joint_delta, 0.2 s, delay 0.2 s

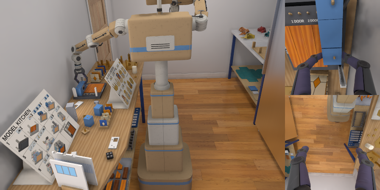R joints 115 10 -101 90 -84 25 79, 391 -119 398, 0 0 -100, 0 100 0, 126, tips 0 -74 146, 0 74 147. L joints 31 66 -61 18 -61 18 -49, 161 717 83, 0 -2 -100, -1 100 -2, 42, tips 0 28 146, 0 -30 146. Torso joints 752. Base. Camera -1652 -19 959, 87 10 -49, 7 -100 -7

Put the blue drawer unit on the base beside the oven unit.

R500498499498500501499500 L507500462506514523523498t500502500i500499500
